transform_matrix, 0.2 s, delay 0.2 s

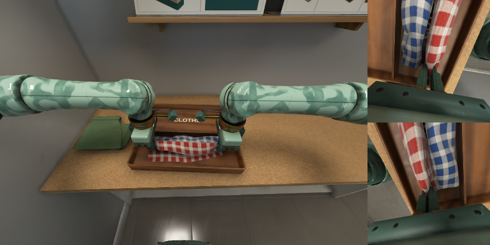R 436 -129 890, 1 1 -100, 100 -4 1, 3. L 446 116 891, 1 0 -100, -100 3 -1, 9. Base. Head 0 46. Camera 194 0 1267, 70 0 -72, 0 -100 0
right matrix: 0.041 0.999 0.011 0.436 0.999 -0.041 0.013 -0.129 0.014 0.010 -1.000 0.890; gripper: 0.003
left matrix: -0.033 -0.999 0.012 0.446 -0.999 0.033 0.001 0.116 -0.001 -0.012 -1.000 0.891; gripper: 0.009
base: 0.000 0.000 0.000
head: 0.001 0.799

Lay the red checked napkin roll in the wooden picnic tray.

right matrix: 0.041 0.999 0.029 0.433 0.999 -0.041 0.013 -0.129 0.014 0.029 -0.999 0.881; gripper: 0.001
left matrix: -0.033 -0.999 0.027 0.443 -0.999 0.033 0.001 0.117 -0.001 -0.027 -1.000 0.880; gripper: 0.006
